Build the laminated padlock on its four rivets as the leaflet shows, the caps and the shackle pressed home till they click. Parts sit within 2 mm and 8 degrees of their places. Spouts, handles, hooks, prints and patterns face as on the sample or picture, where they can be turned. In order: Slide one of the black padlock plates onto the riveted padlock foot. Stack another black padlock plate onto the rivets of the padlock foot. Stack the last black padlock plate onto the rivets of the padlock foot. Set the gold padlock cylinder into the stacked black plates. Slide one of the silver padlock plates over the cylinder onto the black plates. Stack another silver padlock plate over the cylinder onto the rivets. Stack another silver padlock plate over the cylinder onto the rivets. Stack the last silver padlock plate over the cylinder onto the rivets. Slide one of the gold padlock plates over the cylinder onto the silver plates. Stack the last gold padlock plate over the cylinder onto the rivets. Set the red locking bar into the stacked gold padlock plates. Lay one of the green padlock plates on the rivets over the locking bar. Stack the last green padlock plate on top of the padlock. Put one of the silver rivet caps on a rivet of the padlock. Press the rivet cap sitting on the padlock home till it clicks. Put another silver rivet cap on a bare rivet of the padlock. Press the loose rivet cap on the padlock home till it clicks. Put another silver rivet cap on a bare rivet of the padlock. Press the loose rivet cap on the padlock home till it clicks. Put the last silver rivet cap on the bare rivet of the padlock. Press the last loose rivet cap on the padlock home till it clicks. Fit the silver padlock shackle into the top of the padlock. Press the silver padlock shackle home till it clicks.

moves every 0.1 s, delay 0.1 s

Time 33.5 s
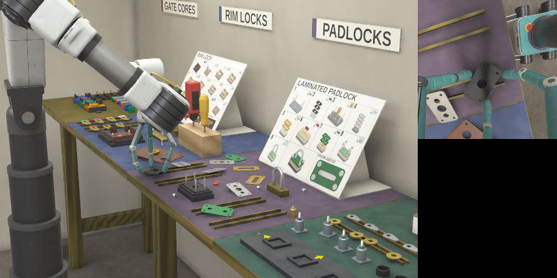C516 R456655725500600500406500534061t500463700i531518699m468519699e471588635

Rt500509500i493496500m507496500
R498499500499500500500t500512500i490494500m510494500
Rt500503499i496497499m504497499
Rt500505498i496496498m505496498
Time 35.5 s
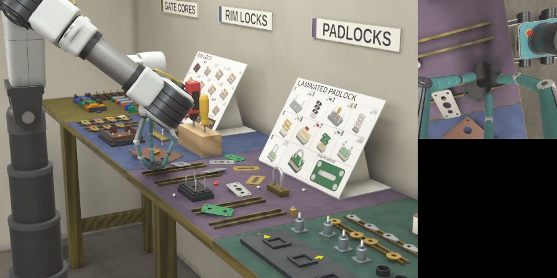C516 R458649721500600500404500527038t500471699i519514698m481514698e473585633

R531484450500475500500
R533484448500474500500
R533483448500473500500
R533483448500473500500
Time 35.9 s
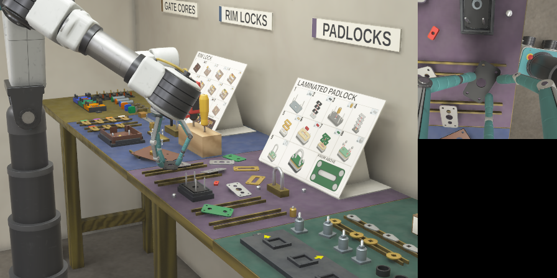C516 R469644704500600500400500498038t500471699i519514698m481514698e478575615

R532483448499473500500
R530484451499475500500
R527487457499477500500
R520496468500483500500
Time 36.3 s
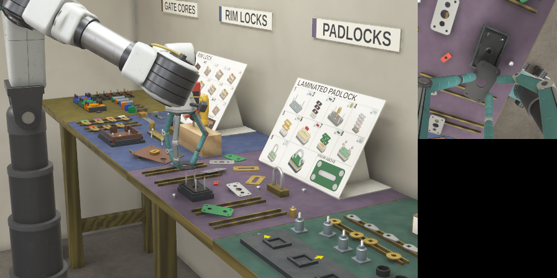C516 R482638684500600500407500464038t500471699i519514698m481514698e477561593

R513505480500489500500
R506507491
R502504497
R499501500
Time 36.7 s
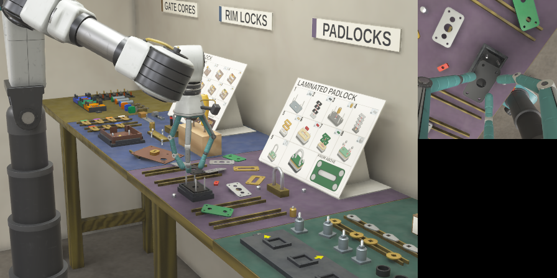C516 R485639679499600500411500455038t500471699i519514698m481514698e475559588

hold
hold
R500499497500499499500
R501499494501499498500
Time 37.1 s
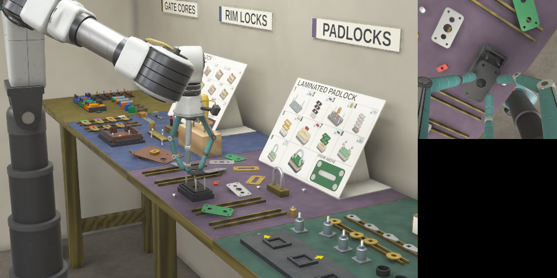C516 R485640678499600500411500455038t500471699i519514698m481514698e475559588

R502500492
R501501494501500498500
R500503497
R499505500
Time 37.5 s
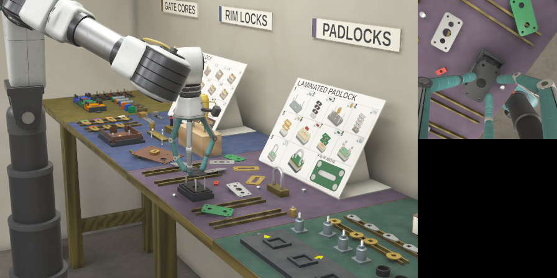C516 R487641676502600501411502454038t500471699i519514698m481514698e473559585

R499506501
R499506501
R499508500
R499510500
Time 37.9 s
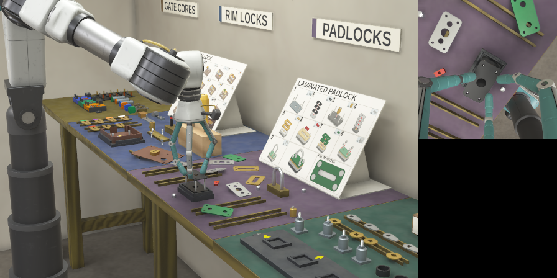C516 R487643676502600501411502454038t500471699i519514698m481514698e473560585

R499513500
R499514501
R498514501
R498512501
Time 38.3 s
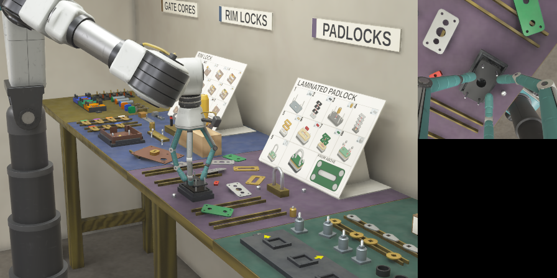C516 R487648676502600501411502454038t500471699i519514698m481514698e472562586

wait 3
R499499501
hold
Rm501496499
Rt500503499i502498500m498498500
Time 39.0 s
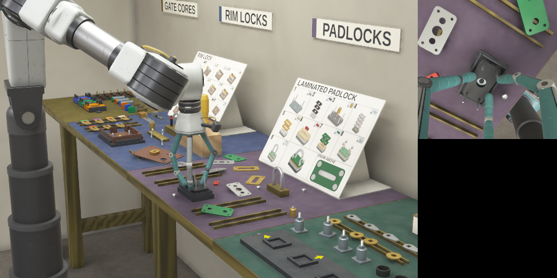C516 R487650676502600501411502454038t500471699i519514698m481514698e472563586

Rt500497500i508501501m491501501
Rt500493500i513504501m487504501
Rt500492501i511505501m489505501
Ri506503501
Rt500499500m498501500
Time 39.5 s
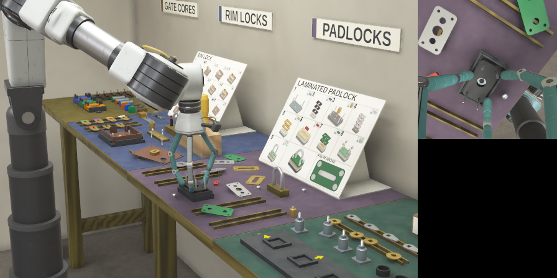C516 R487650676502600501411502454060t500463700i531518699m469518699e472563586

hold
R499497500
R499489500
R500478500500501500500t500503500i497499500m502499500
R506469496500505500500t500508500i492496500m507496500
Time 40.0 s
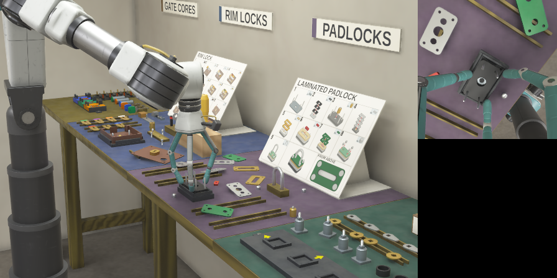C516 R487647676502600502411502454060t500464699i532518700m468518699e472562586

R515466490499510500500t500512500i489494500m510494500
R529476482499519500500t500511500i490494500m510494500
R541489474500527501500t500503499i496497499m504498499
R551499469500533501500t500507498i491495497m509495498
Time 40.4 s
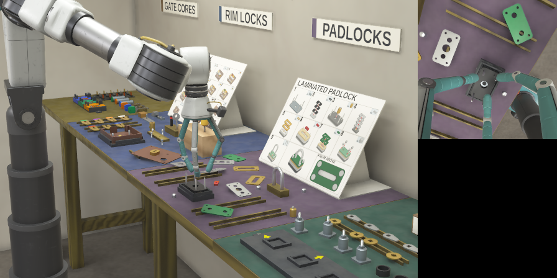C516 R493639672502600501405502468035t500477699i521512700m479512699e472558583

R555503466500535500500t500499500i499500500m500500501
R555504466499535500500t500503500i496498499m504498499
R555505466500536500500t500499501i502501501m499501501
R555504466500536500500t500502500i497498500m504498499e501494498
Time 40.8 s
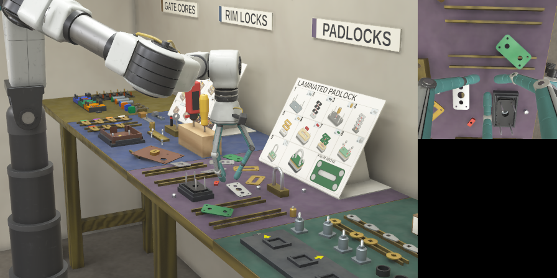C516 R515641659501600500401501514027t500479699i516510698m483510699e471555579

R555504466500536500500t500499501i502501501m499501501
R555503467500535499500
R553504468499534499500
R548504470499531500500m499500500
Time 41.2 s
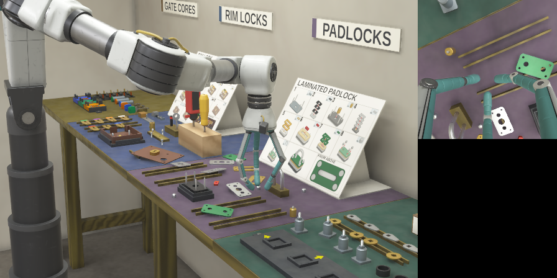C516 R532642648500600500413500550029t500478700i518510699m482511699e472554580

R542503474500528500500
R535502478500523499500
R527501483500519499500
R516500490
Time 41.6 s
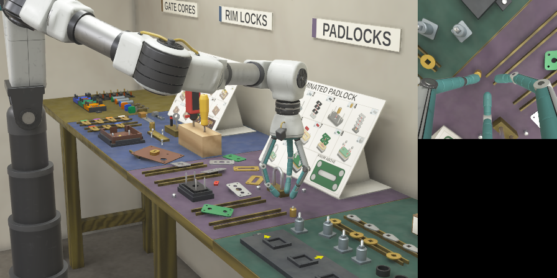C516 R548644638500600500436500577030t500478700i518511699m482511699e474555584

hold
hold
hold
hold
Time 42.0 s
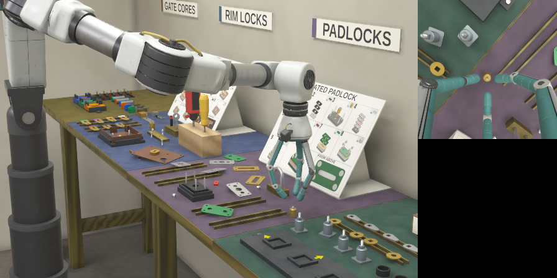C516 R550644637500600500439500579030t500478700i518511699m482511699e475555585

R499505500
R500512500500501500500
R500519501
R499521501
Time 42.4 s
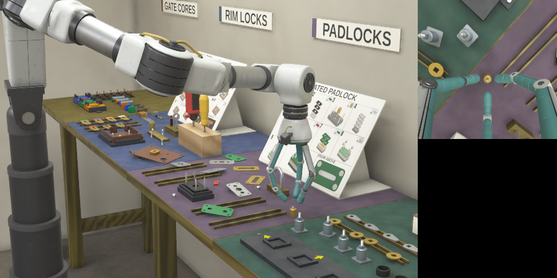C516 R550647637500600500439500580030t500478700i518511699m482511699e475556586

R499519501
R498514500
R498508501
hold
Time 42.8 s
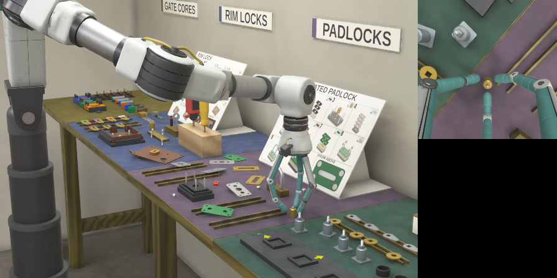C516 R550654637500600500440500580030t500478700i518511699m482511699e475559588

hold
Rt500503500i498499500m502499500
R499498500t500505500i496498500m504498500
Rt500505500m504498500
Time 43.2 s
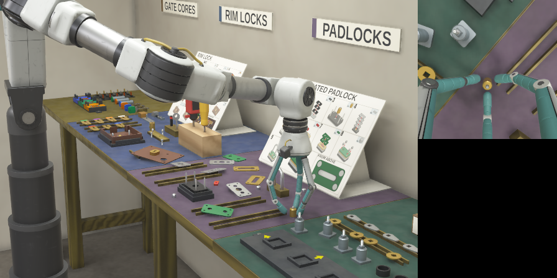C516 R550654637500600500440500580025t500481700i516510699m484510699e475559588

Rt500505500i496498500m504498500
Rt500501500i500499500m501500500
Rt500505498i494496498m506496498
Rt500502500i499499500m501499500
Rt500502500i498499500m502499500
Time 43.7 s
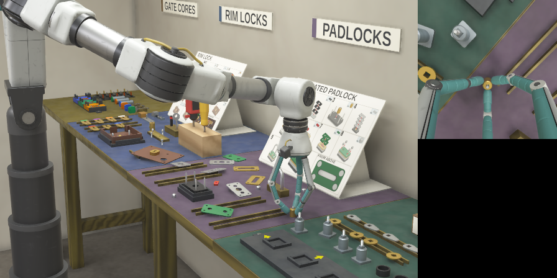C516 R550654637500600500440500580015t500486699i512507699m488507699e475559588

Rt500506498i493496497m507496497
Rt500507497i491495496m510494496
Rt500507498i491495497
Rt500507498
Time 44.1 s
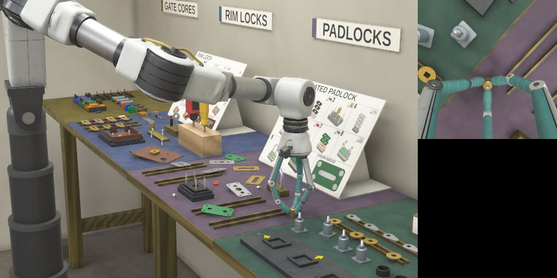C516 R550654637500600500440500580013t500488699i511506698m489507698e475559588

hold
Ri491495497
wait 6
R499495501
R499492501
R499490501
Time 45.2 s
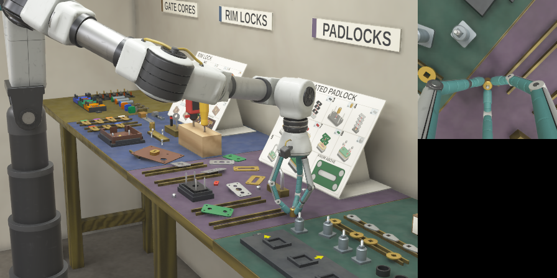C516 R550654637500600500440500580013t500488699i511507699m489507698e475559588

R498489501
R496485502
R492482505
R482483511500501500500
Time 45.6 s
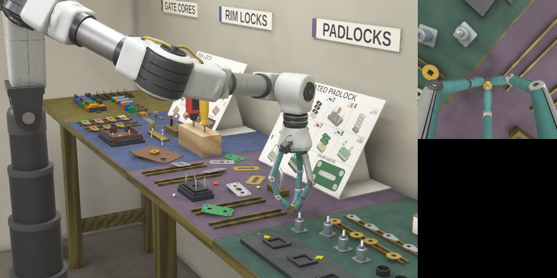C516 R550651637500600500440500580013t500488699i511507699m489507698e475558587

R470486519500502500500e495494489
R459489526500503500500
R453489530500504500500
R451489532500504500500
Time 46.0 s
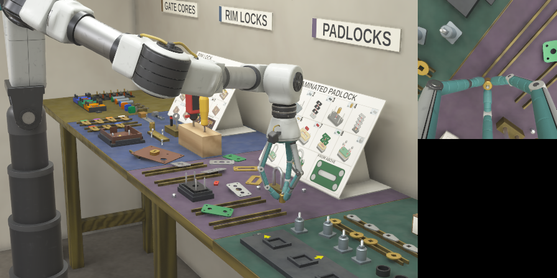C516 R540646644501600500442500581013t500488699i511507699m489507698e472556582

R450488533500504501500
R450488533500504501500
R450488533500505501500
R449489533500505501500
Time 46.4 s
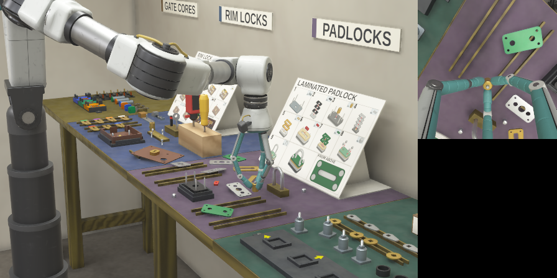C516 R525642654500600500445501584013t500488699i511507699m489507698e471556581

R450488533500504500500
R450488533500504500500
R450489534500504500500e504505508
R449490533500504501500
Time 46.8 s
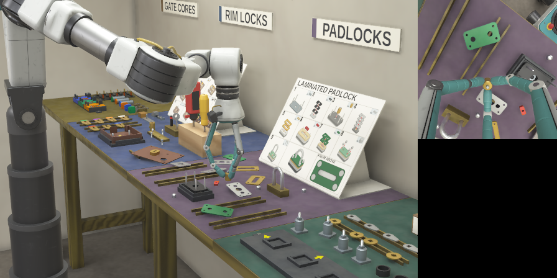C516 R508639665501600500450501587013t500488699i511507699m489507698e471559582

R451493532500504501500
R461505525
R473519518500502501500
R486526509m510496497
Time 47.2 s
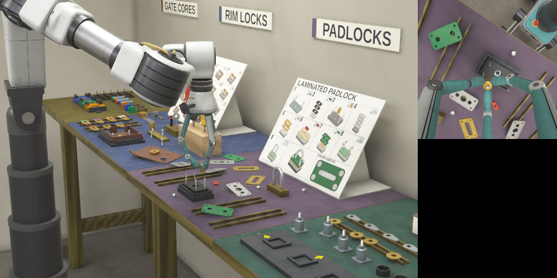C516 R491638676500600499454501589013t500488699i511507699m489507698e473564588

R494525504
R497516501
hold
hold
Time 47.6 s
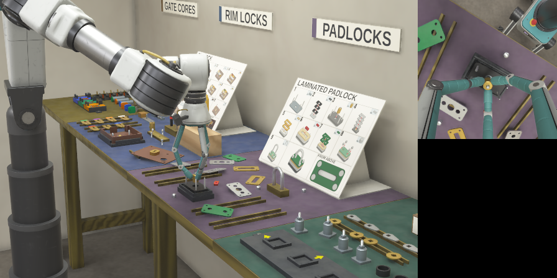C516 R489646678499600499455500589013t500488699i511507699m489508699e472567589

hold
R499499500m509494497
R499500500501500500500
R499502500
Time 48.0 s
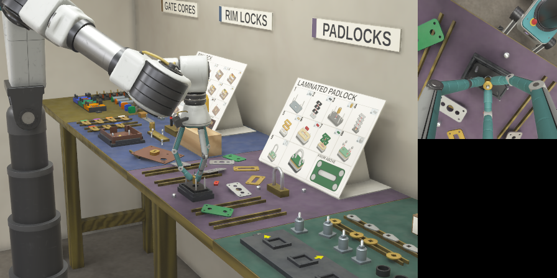C516 R489646678499600500455500589013t500488699i511507699m489507699e471567589

R499503501
R498504501
R498504501
R498505501
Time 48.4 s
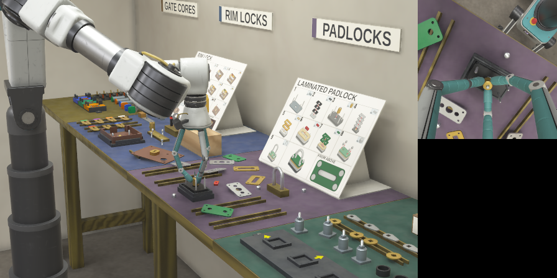C516 R489648678499600500455499589013t500488699i511507699m489507699e471568588

R499505501
R499505500
hold
hold
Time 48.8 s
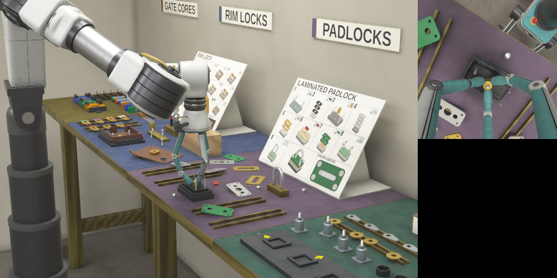C516 R489650678499600501455499589013t500488699i511507699m489507699e471568589

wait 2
R499499501
hold
R499500501
hold
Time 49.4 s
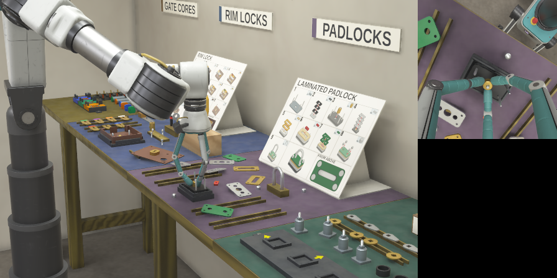C516 R489650678499600501455499589013t500488699i511507699m489507699e471568589

Rt500506498i490495496
hold
hold
Rt500503499i495498498m505497498
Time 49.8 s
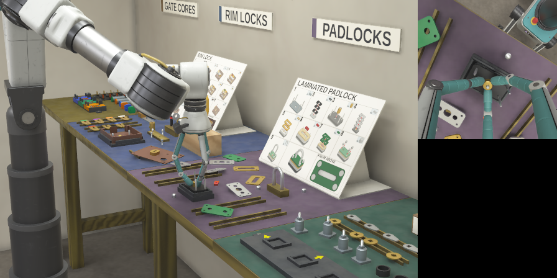C516 R489650678499600501455499589013t500488699i511507698m489507699e471568589

Rt500501500i500500501m501500500
Rt500499500i501500500m499501500
Rt500498500i501501500m499501500
Rt500498500i502501500m498501500
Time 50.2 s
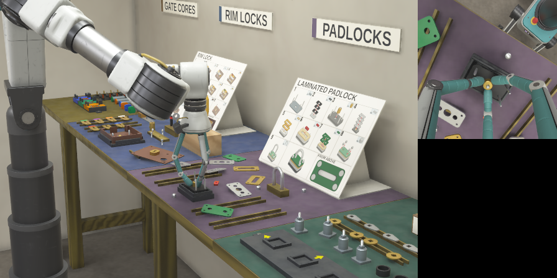C516 R489650678499600501455499589015t500487699i512507699m488508699e471568589

Rt500497500i502501500m497501500
Rm497501500
Rm498501500
Rm498501500
hold
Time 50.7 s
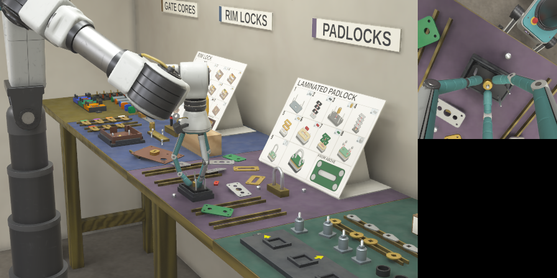C516 R489650678499600501455499589021t500483699i514508699m485509699e471568589

R499493501
R499483501
R502474501500504500500t500494500i505503500m496502500
R507470501500511501500t500488500i511506500m491505500
R514475502499520502500t500484500i514508500m487507500
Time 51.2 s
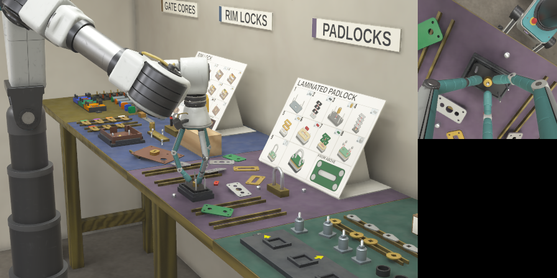C516 R489646678499600501456499590025t500481699i516509699m483510699e471567588

R520485503499528503500t500487500i512507500m488506500
R525495504499535504500
R528500503499540504500
R530503502500543504500
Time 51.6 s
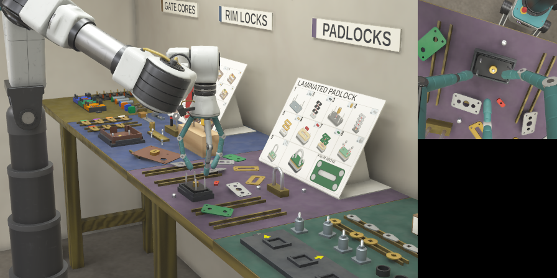C516 R496640679496600501490499599060t500464699i531518699m469518699e474566591

R531503502500544504500
R531503502501544504500e501502505
R531503502501544503500
R530503502502542503500
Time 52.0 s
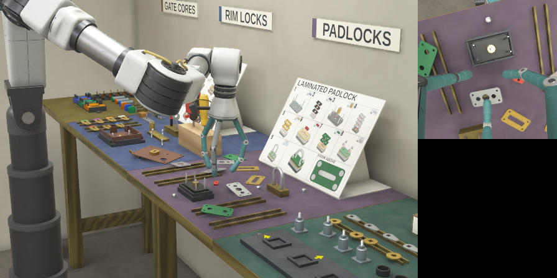C516 R506641679492600504535500594060t500464699i532518699m468518699e474567593

R527503502502539502500
R523502502502534502500
R519502501502529501500
R515504501502523501500
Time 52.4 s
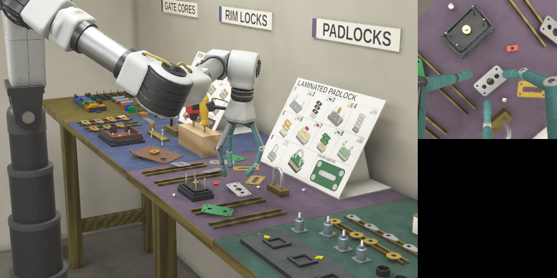C516 R517643680491599510577500563060t500464699i532518699m468518699e474569595

R511508501501517500500
R506508501501511500500
R502505501
hold
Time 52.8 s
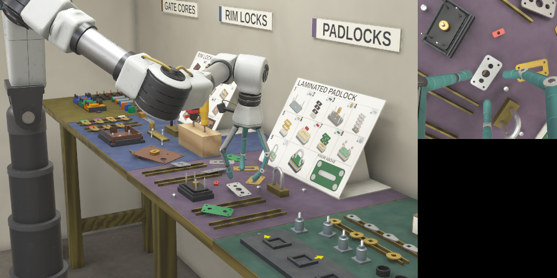C516 R521645681493599514588500547060t500464699i532518699m468518699e473571596

hold
hold
R498505502
R498512504
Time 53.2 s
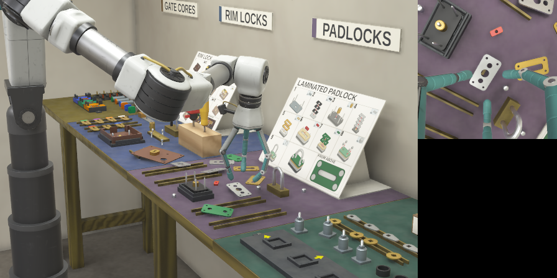C516 R521646681493599514589500546060t500464699i532518699m468518699e473571596

R497519506
R497520506
R497518505
R497514503501499500500
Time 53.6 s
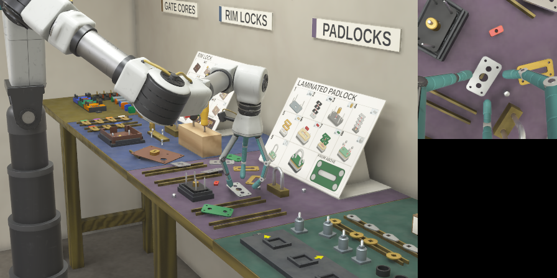C516 R521653683493599514589500546060t500464699i532518699m468518699e472574598

R498508502
hold
hold
Rt500502500i498499500m502499500
